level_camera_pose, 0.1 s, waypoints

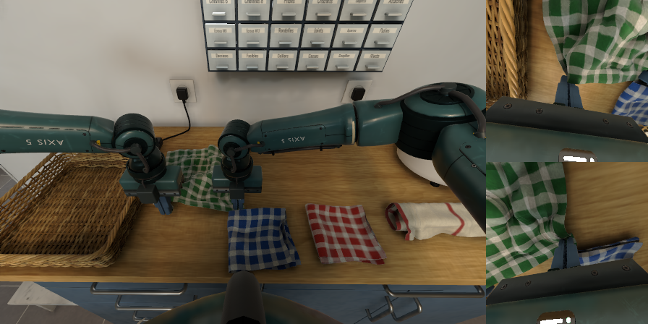R -13 444 328, 0 100 0, 100 0 -1, 3. L -185 410 291, 0 100 0, 100 0 0, 1. Base. Head 0 42. Camera 1358, 0 67 74, 100 0 0
R497611332500600500600500499003 L454603323500600500600500500001 B500500500 E500500

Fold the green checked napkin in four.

R497611332500600501600500499006 L454603323500600501600500500000 E500501
